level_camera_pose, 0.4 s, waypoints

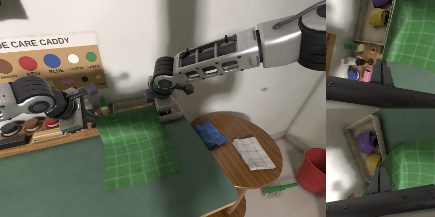R -27 340 464, -17 85 50, 28 53 -80, 2. L -230 339 393, 16 80 58, 28 53 -80, 2. Base. Head -10 37. Camera 1265, 0 60 80, 100 0 0
R493585366483585550528553420002 L442585348516580558528553420002 B500500500 E500500

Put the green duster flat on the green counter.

R492588369483585550528553420003 L441588351516580558528553420003
